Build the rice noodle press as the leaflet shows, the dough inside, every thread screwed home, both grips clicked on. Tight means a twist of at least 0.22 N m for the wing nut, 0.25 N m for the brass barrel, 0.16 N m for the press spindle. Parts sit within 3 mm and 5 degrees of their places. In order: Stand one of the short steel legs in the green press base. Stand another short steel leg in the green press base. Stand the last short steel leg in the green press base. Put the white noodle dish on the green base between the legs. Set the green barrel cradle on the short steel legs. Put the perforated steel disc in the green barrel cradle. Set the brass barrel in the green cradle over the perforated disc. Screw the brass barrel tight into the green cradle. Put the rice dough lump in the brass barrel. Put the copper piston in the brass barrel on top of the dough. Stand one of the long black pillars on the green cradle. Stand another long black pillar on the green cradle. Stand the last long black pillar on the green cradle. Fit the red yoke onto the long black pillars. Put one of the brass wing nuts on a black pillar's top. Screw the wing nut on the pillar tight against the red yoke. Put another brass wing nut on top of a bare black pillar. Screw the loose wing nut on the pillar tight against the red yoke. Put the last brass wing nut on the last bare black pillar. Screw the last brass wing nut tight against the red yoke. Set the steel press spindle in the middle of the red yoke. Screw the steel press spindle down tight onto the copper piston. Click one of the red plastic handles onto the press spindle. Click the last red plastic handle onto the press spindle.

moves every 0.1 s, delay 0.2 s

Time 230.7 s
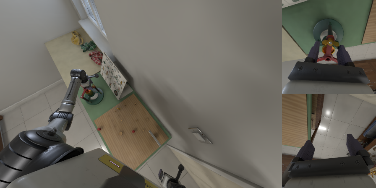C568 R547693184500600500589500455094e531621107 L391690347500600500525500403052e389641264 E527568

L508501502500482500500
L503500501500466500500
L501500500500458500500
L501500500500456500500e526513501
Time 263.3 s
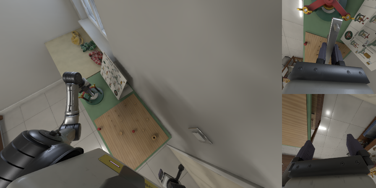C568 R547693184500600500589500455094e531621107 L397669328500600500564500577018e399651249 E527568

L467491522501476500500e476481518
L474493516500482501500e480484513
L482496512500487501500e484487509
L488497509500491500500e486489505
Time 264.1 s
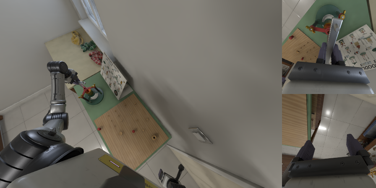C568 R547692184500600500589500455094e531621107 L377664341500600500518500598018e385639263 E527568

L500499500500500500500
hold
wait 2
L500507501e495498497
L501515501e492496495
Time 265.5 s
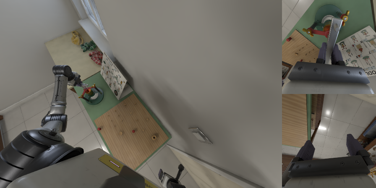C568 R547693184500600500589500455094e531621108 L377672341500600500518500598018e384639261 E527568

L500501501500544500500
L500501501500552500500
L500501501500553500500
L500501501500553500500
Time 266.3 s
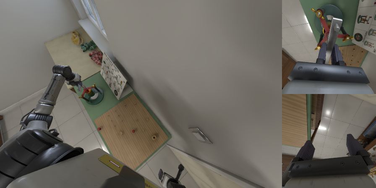C568 R547693183500600500589500455094e531621108 L377672341500600500598500519018e370627259 E527568

L500501501499553500500
L500501501499553500500
L500501501500553500500
L500501501500553500500
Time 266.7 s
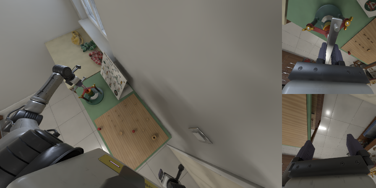C568 R547693183500600500589500455094e531621108 L377672341500600500583500445018e363618261 E527568

L500501501500553500500
L500501502500553500500
L500502502500550500512
L500502501500532500500
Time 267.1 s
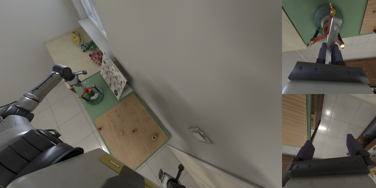C568 R547693183500600500589500455094e531621108 L377673341500600500520500402018e359609263 E527568

hold
hold
hold
L500500501
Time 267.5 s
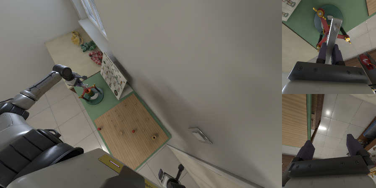C568 R547693184500600500589500455094e531621108 L377673341500600500482500402020e357604265 E527568

hold
hold
hold
L500493499
L501485500500500501500
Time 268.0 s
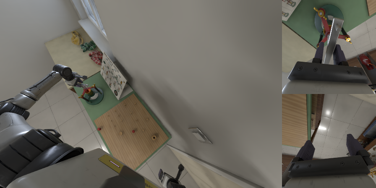C568 R547693184500600500589500455094e531621107 L377673341500600500482500402030e357604265 E527568

L501484506
L503490513500500500470
L504496519
L504501521
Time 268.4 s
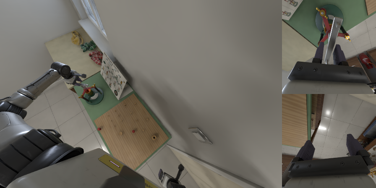C568 R547693184500600500589500455094e531621108 L377668343500600500482500402030e356602266 E527568

L503507514
L504512503
L515514490
L526511482
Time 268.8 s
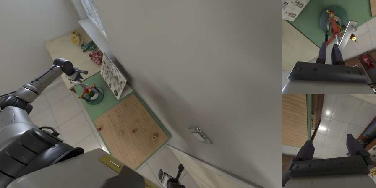C568 R547693184500600500589500455094e531621107 L379669350500600500482500402013e359603273 E527568

L522506474
L509502469
L490501468e488496473
L476502473
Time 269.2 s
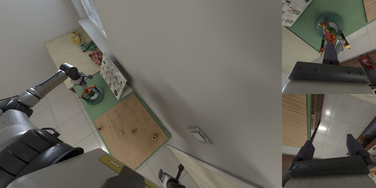C568 R547693184500600500589500455094e531621107 L387673342500600501482501402000e359605269 E527568

L465501488
L460500502
L462500515
L473501525
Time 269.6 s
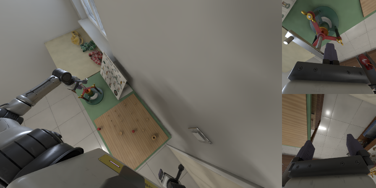C568 R547693184500600500589500455094e531621108 L376673333500600500482500402000e354603259 E527568

L490501532
L505500533
L522499527
L534500516
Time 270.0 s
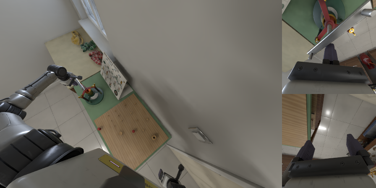C568 R547693184500600500589500455094e531621108 L368674344500600500482500402000e356602265 E527568

L540501500
L539501487
L527502475
L514501469
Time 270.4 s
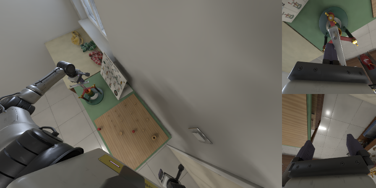C568 R547693184500600500589500455094e531621107 L382674348500600500482500402000e360605273 E527568

L497501469
L482501472
L468501484
L461501496
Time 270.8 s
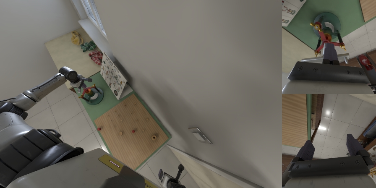C568 R547693183500600500589500455094e531621108 L385674336500600500482500402000e356603265 E527568

L459501510
L468501522
L485500531
L500500532
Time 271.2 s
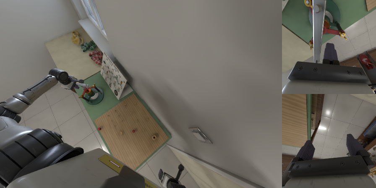C568 R547693183500600500589500455094e531621108 L370675336500600500482500402000e354600260 E527568

L516500530
L530500521
L538501505
L541501492
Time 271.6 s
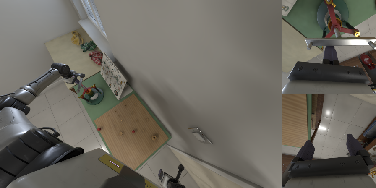C568 R547693184500600500589500455094e531621107 L372675348500600500482500402000e358602271 E527568

L532501479e497505489
L520502470e491499482
L503502468e487492478
L487502469e486489476
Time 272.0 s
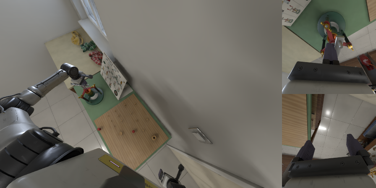C568 R547693184500600500589500455094e531621107 L386675344500600500482500402000e360605271 E527568

L472501480e489492477
L462500491
L459500506
L464501518
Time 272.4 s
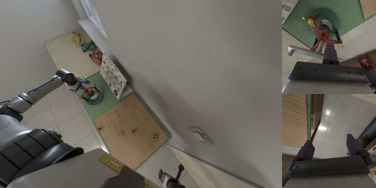C568 R547692184500600500589500455094e531621107 L380676333500600500482500402000e354601262 E527568

L480501529
L494500533
L510499531
L525499524
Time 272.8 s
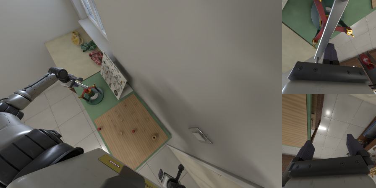C568 R547693183500600500589500455094e531621108 L367677341500600500482500402000e355600265 E527568

L536501509
L542502498
L537502484
L525501473
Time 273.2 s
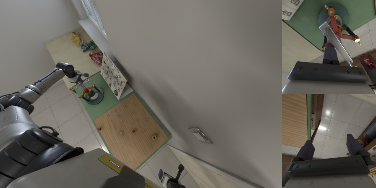C568 R547693184500600500589500455094e531621108 L379676349500600500482500402000e360604273 E527568

L507501468
L493501468
L477501475
L464501487
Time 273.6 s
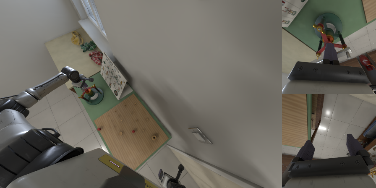C568 R547693184500600500589500455094e531621107 L387677338500600500482500402000e357602269 E527568

L460501501
L462501513
L474500526
L488500532
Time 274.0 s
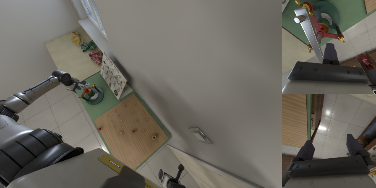C568 R547693183500600500589500455094e531621108 L372677334500600500482500402000e353598262 E527568

L505500532
L520500528
L534501514
L541501501
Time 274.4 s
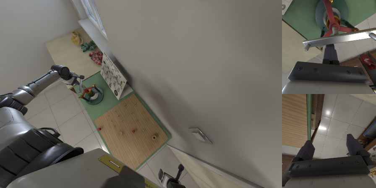C568 R547693184500600500589500455094e531621107 L369677347500600500482500402000e357600271 E527568

L539501488
L529501477
L513501469e489493483
L498501468e486489479
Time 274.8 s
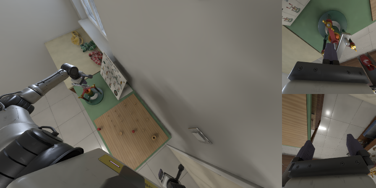C568 R547693184500600500589500455094e531621107 L385678346500600500482500402000e360604274 E527568

L482501470e486487479
L468501481
L462500497
L459501507
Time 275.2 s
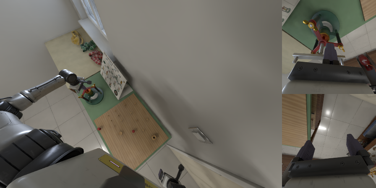C568 R547692183500600500589500455094e531621108 L382678334500600500482500402000e355599266 E527568

L470500511500503500500
L482500510500506500500
L490499508500508501500
L496499508500508501500
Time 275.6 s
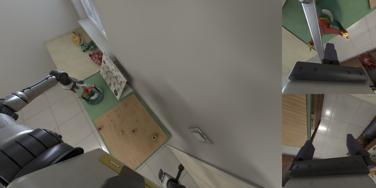C568 R547692183500600500589500455094e531621108 L368679336501600500479500402000e353597263 E527568

L500499507500505500500
L501499506501502500500
hold
hold
